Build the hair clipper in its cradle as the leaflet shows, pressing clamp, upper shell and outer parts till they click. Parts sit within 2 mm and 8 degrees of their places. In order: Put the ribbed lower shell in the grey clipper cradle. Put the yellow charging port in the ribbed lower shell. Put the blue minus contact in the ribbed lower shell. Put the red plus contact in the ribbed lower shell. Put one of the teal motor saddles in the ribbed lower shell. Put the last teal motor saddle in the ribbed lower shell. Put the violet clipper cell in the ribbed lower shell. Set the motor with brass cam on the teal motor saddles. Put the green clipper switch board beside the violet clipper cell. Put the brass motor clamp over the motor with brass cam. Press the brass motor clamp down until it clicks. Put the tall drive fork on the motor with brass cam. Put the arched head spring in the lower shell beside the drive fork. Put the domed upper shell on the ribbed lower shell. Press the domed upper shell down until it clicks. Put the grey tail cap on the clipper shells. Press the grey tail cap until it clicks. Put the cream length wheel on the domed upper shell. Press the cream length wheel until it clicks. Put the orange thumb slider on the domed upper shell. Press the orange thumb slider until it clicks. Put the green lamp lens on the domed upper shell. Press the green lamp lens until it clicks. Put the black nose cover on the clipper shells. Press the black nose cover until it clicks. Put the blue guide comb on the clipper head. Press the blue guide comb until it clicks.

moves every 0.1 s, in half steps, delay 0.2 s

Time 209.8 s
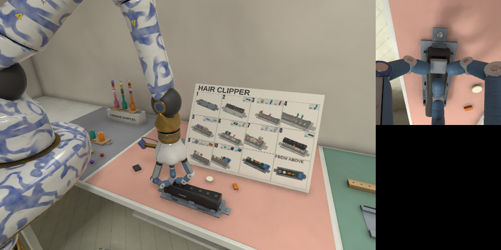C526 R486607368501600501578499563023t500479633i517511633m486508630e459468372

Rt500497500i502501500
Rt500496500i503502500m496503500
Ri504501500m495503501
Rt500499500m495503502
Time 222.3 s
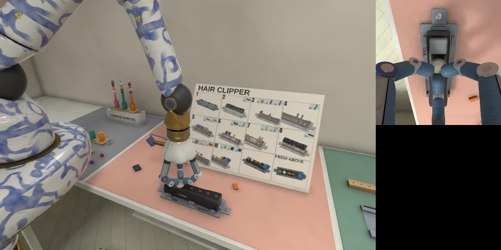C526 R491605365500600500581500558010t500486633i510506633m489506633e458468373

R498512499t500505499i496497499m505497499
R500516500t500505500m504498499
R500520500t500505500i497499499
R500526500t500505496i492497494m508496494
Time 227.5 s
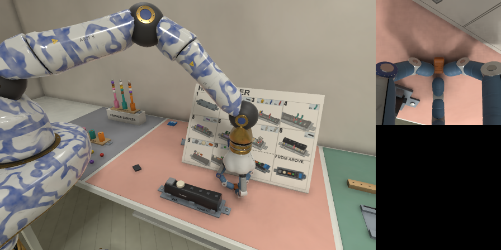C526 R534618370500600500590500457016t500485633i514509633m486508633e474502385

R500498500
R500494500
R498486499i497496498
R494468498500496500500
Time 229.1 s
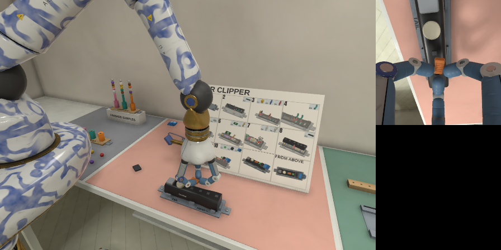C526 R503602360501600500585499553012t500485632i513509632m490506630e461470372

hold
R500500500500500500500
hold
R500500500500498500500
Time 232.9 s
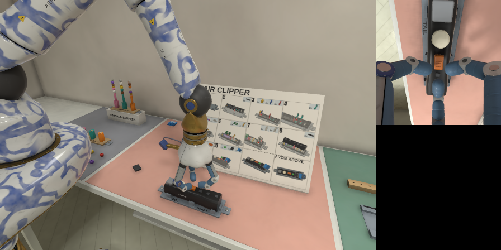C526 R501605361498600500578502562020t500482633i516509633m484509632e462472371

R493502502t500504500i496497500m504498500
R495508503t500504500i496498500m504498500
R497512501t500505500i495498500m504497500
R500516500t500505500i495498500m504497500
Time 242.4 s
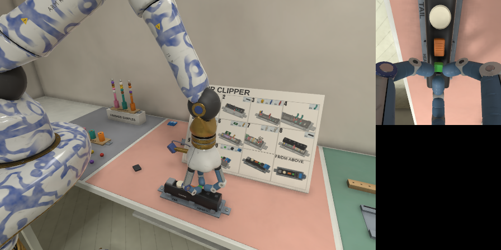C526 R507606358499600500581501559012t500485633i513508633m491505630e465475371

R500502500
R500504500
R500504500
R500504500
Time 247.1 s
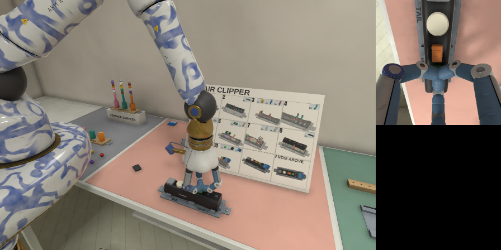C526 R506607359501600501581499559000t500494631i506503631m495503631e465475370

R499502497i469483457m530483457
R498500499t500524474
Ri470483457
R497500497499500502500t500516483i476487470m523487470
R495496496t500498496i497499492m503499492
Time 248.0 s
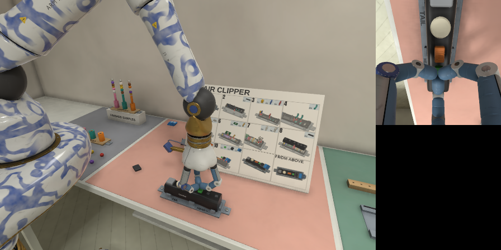C526 R504606359500600500581500559003t500490629i508504629m493504628e464473371

R414488559493502510500m496502501
R406492565492502512500
R403494568492502512500
R401496567493502510500
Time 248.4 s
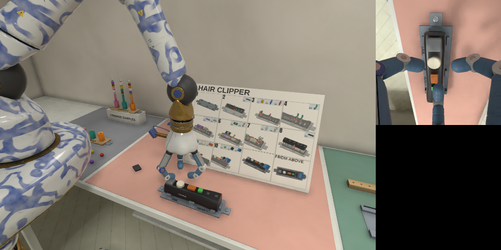C526 R489600369494600496581507558042t500471633i525514632m475514632e455467379

R402502565494502511500
R403506566494504513500
R409514563494504513500e458508558
R414520559494502511500
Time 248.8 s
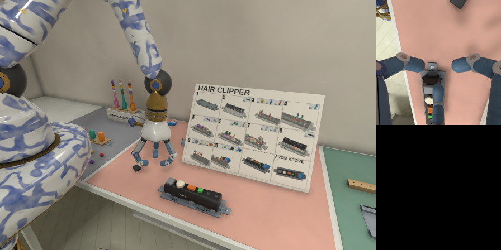C526 R468600383487599491582516556043t500470633i525514632m475514632e444464391

R430526547495502509500
R444528537496502507500
R465530525498500506500
R481528513
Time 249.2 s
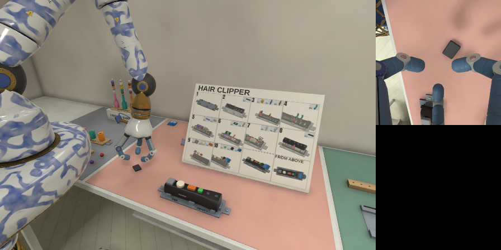C526 R452604393481597487581524553043t500471633i525514632m475514632e436466402

R494518505
hold
hold
hold
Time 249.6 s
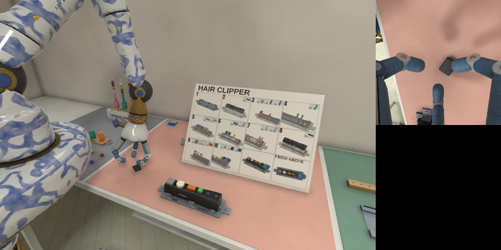C526 R447609397478597486581526553043t500471633i525514632m475514632e437471406

R501514498
R501528496500502500500
R503532499
R500528500
R501520498
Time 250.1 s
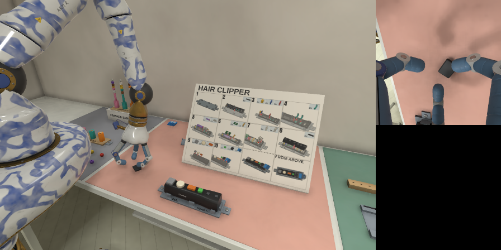C526 R447611397478597486581526553043t500471633i525514632m475514632e440473407

R500512500
R500506500
hold
hold
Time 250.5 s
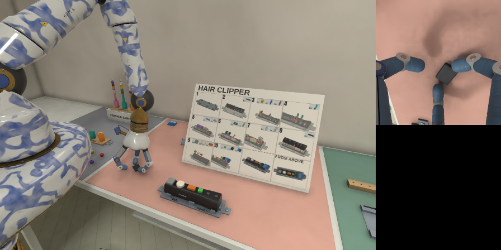C526 R448617396478597486581526552043t500471633i525514632m475514632e443477408

hold
R500500500t500502500i496498500m504498500
hold
Rt500504500i496498500m504498500
Rt500502499i499500499m501500499
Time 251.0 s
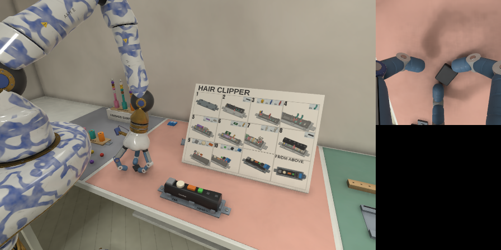C526 R447617397478597486581526552042t500471633i525514632m475514632e443477408

Rt500504498i497498498m503498498
Ri496498498m504498498
Rt500503499
hold
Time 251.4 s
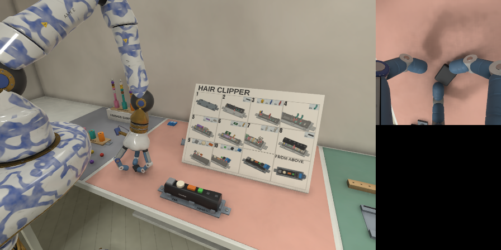C526 R448617397478597486581526552035t500475632i522512632m478512632e443477408

hold
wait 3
R500496500
R500492500
R503480497500502500500
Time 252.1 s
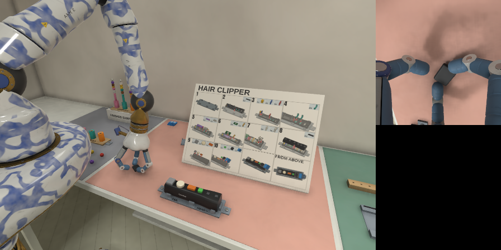C526 R448617397478597486581526552032t500477631i522511632m478511632e443477408

R511464493500506500500
R527450481500512500500
R549440465500524500500
R572442452500534500500
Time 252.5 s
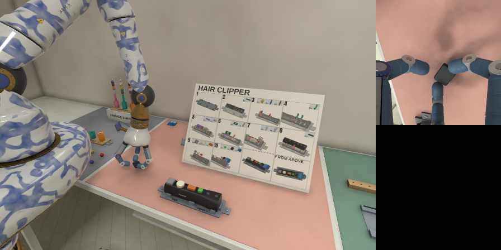C526 R449611395478597487583526550032t500477631i522511632m478511632e441473406

R588452442499542502500
R596468436499546502500
R603482432500550500500
R604494430498550499500e558532468
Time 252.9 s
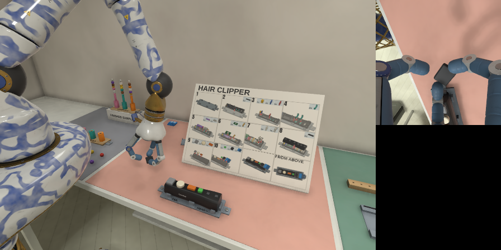C526 R465600385475597494593526526032t500477631i522511632m478511632e444467396

R605500428498550499500e560540469
R602504432501550498500e560544462
R597506434501548498500
R585508443501542498500
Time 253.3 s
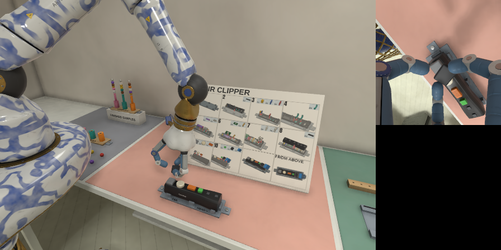C526 R485599372473596502596527494032t500478631i522511632m478511632e456473388

R571512453499534497500
R551518466500524500500
R529526480501516498500
R513522492
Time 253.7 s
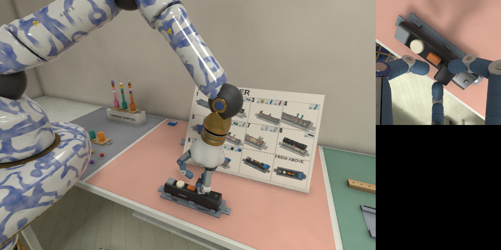C526 R505601359476596510589526463032t500478631i522511632m478511632e467482380

hold
R500502500
R499500502500500500500
R499500502
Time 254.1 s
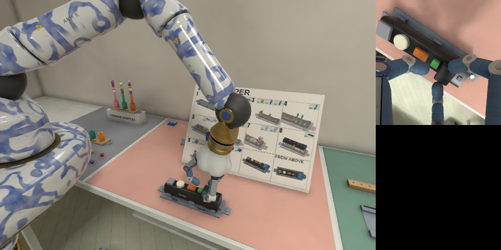C526 R507605357477597512587526459032t500478631i522511632m478511632e471487378

hold
hold
R503500499501500496500
R504502499502502494500
R503506499
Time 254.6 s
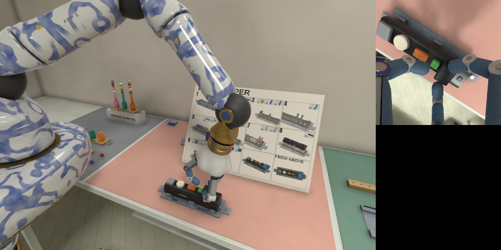C526 R507605357477597512587526459032t500478631i522511632m478511632e471487378

R500508500
R500506500
R498504499
R500504500
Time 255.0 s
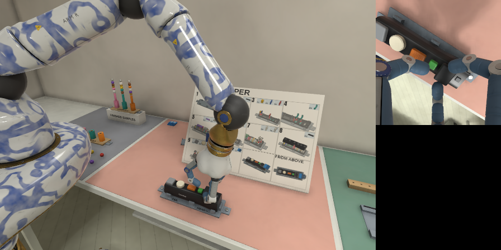C526 R508606357479597513587524458032t500478631i522511632m478511632e471487377

R500506500
hold
hold
hold
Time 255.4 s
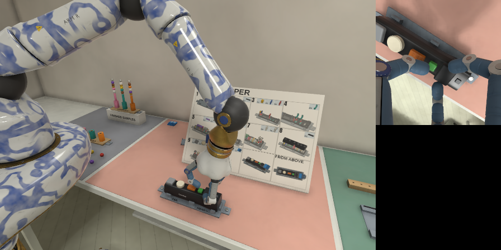C526 R508607357479597512587524458032t500478631i522511632m478511632e471488377

Rt500498500i498500499m502500499
Rt500495501i501502500m499502500
Rt500494502i503504501m497504501
Rm496504501
Rt500497501
hold
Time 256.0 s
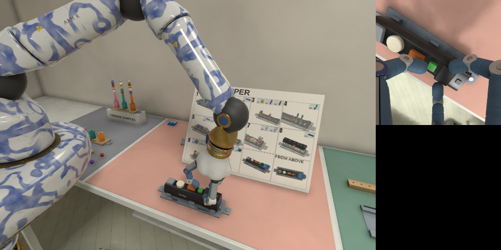C526 R508607357479597512587524458036t500473632i523512632m477513632e471488377

hold
R500496500
R500484500
R500476500
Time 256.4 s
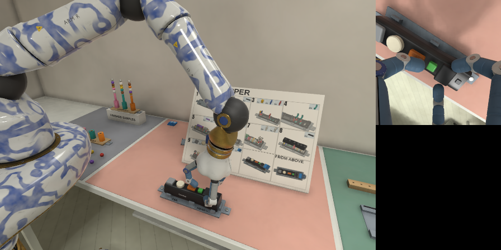C526 R508607357479597513587524458043t500471633i525515633m474515632e471488377

R498482499
R500492500
hold
hold
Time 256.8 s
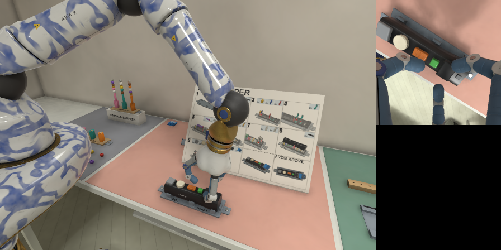C526 R508604357479597513587524458043t500470633i525515633m474515632e470485377

R500502500495500494500t500505500i498498500m502499500
R503502499493500489500t500507500i496497500m504497500
R503502499492498487500i496497500
R503502499492498485500t500504500i496498500m504498500
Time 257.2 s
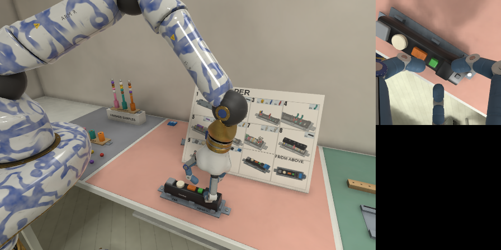C526 R508604357482598511588521458040t500473633i524514633m475515632e469485378

R502502501492500485500t500503500i495498500m504498500
R502502501492500487500i495498500m504498500
R504502499492500487500t500503500i496497500m504498500
R504502499492500487500t500503500i496497500m504498500
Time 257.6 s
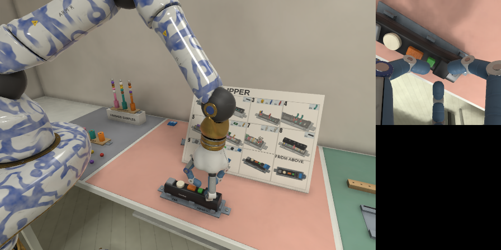C526 R509604357492600505590509457028t500479633i519511633m480512632e467482380

R503502499494500492500t500504500i496497500m504498500
R503502499497500495500t500504500i495497500m504497500
R503502497t500504500i495498500m504497500
R503502497t500504500i495497500m504497500
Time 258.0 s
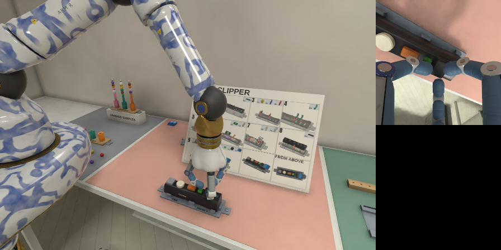C526 R510605357499600500590501457020t500482633i515508633m484510633e465480382

R503506499t500504500i495497500m504498500
R500512500t500505500i495497500m504498500
R500516500t500505500i495497500m505498500
R500518500t500505500m504498500
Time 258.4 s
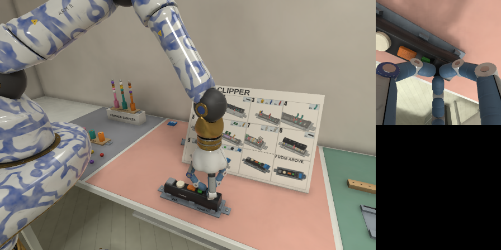C526 R511606356500600500590500457007t500488633i508505633m489506633e465480382

R500524500t500504500m504498500
R500530500t500504500m504498500
R500534500
R500536500t500504501m504498501
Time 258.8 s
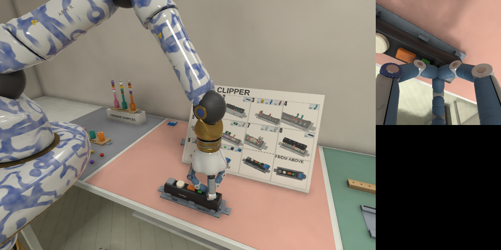C526 R510607356501600500590499457000t500491632i506503632m492505632e466481381

hold
R504502499500500500500
Ri501500501
Rt500501499i498499499m501499499
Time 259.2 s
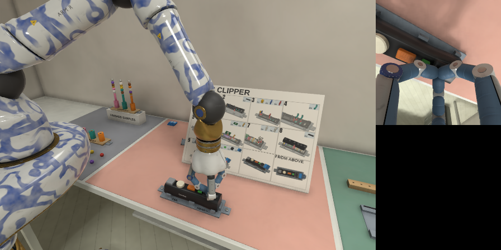C526 R510607356501600500590499457000t500492632i506504632m492505632e466481381

Rt500503498i495497497m504498497
hold
hold
R499504502
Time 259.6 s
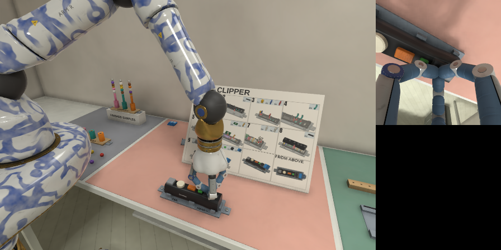C526 R511607356501600500590499457000t500492633i507504633m493504633e466481381

R499502502
R499500502
R497500501
R496500501499500502500t500496500i502501499m498501499
R492496504501498504500t500484501i514508501m487508501
R488480511501490503500t500476501i522512501m479512501
R480466523500480500500t500479501i520511501
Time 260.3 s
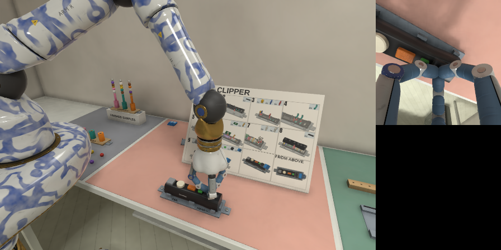C526 R511607356501600500590499457000t500492633i506504633m492504633e465481381

R463468543500460500500m488507501
R448478563500444500500t500496500
R440482577499432502500m498501500
R435484584499426502500
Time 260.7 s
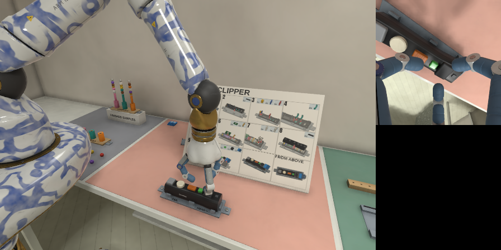C526 R506601361500600500596500472047t500467634i527515634m473516634e460475383

R437488587500424500500
R439490586500424500500
R442490584499424502500
R445490587499424502500
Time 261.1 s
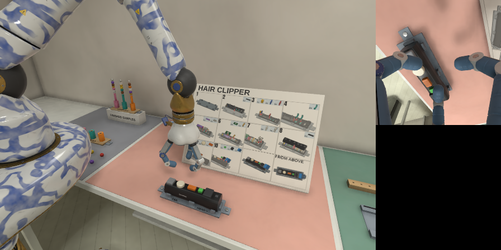C526 R493598379500600500597500525051t500467634i529517634m471517634e450466387

R448492591500424500500
R453494590500426500500
R458498592499424502500
R463500595501424503500e475506534
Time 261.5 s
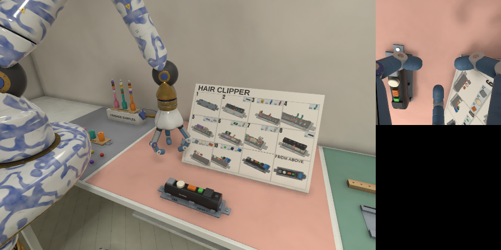C526 R481596397500600499568500573051t500467634i529517634m471517634e441462391

R470502595502424501500e481510534
R476504595500426500500
R483506600500426500500
R489508601502426501500
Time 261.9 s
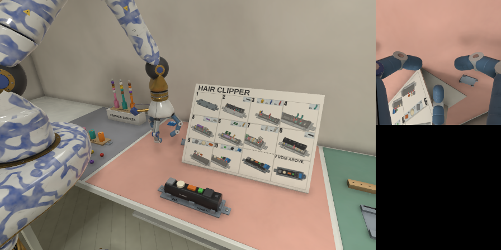C526 R474596415500600499525501597051t500467634i529517634m471517634e436463399

R494510603502424501500
R501512603502424501500
R505514604503424499500
R506516607503424499500
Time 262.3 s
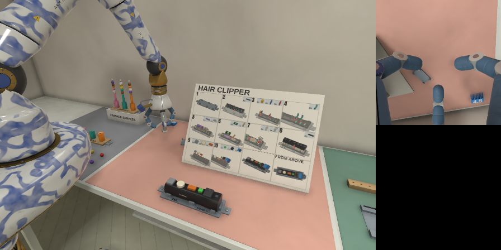C526 R471597436500600499469501595051t500467634i529517634m471517634e436469406

R508516607501424498500
R510518608501424498500
R511520604502428501500
R511520596502432501500
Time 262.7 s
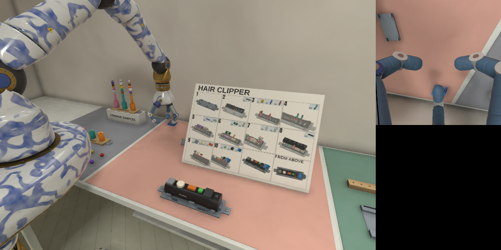C526 R472601462500600499418501557051t500467634i529517634m471517634e440481414

R513520586503440499500
R511522571503450499500
R506524546503468499500
R504526527502482501500
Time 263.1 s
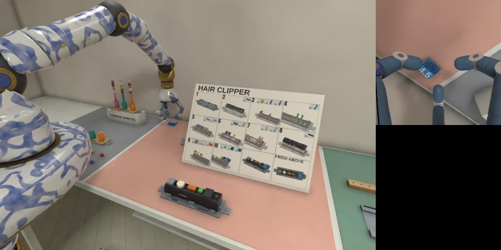C526 R474605483500600499401500510051t500467634i529517634m471517634e443499421

R503516511
R501506503
R500500500503500499500
hold
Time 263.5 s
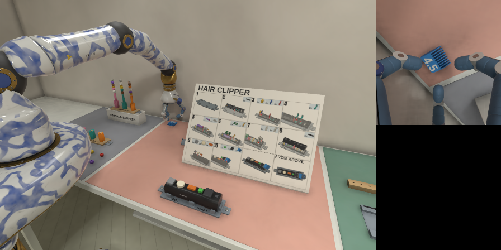C526 R475610489500600499400500493051t500467634i529517634m471517634e443511424

hold
R501516498
R501530496499502502500
R501534498
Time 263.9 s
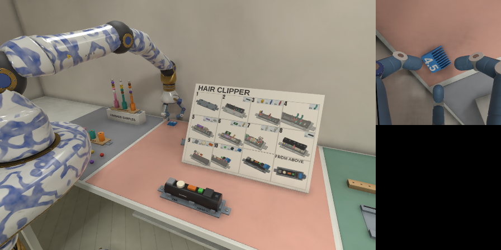C526 R475610490500600500400500493051t500467634i529517634m471517634e443510424

R500528500
R500520500
R500514500
hold
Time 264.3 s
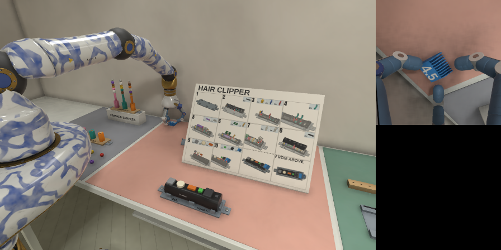C526 R475616489499600500400499494051t500467634i529517634m471517634e444516425

hold
hold
hold
Rt500505498i496498498m504498498
